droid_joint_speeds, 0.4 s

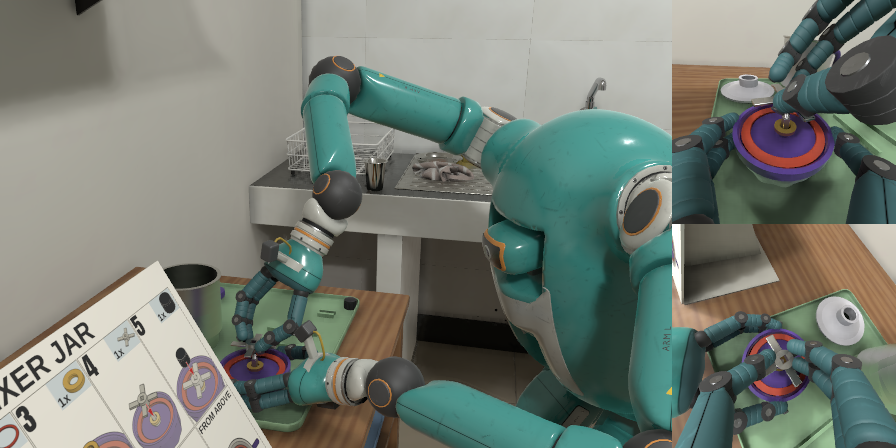R joints 133 38 -106 102 -114 52 -24, 578 52 91, 57 21 -80, 59 -78 22, 14, tips 0 -18 146, 12 11 146, -12 16 147. L joints 52 56 -41 111 -135 17 -72, 573 57 38, 61 -75 -26, -76 -64 7, 96, tips 0 57 146, 12 -56 147, -12 -54 147. Torso joints 405. Base. Camera 669 868 533, -24 -92 -32, -97 25 0

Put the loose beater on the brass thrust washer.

[-0.02, 0.01, 0.00, 0.01, -0.02, -0.02, -0.01, 1.00, 0.000, 0.000, 0.000, 0.000, 0.000, 0.000, 0.000, 0.000, 0.000, 0.00, 0.00, 0.00, 0.00, 0.00, 0.00, 0.00, 0.36, 0.000, 0.000, 0.000, 0.000, 0.000, 0.000, 0.000, 0.000, 0.000, 0.000, 0.000, 0.000, 0.000]
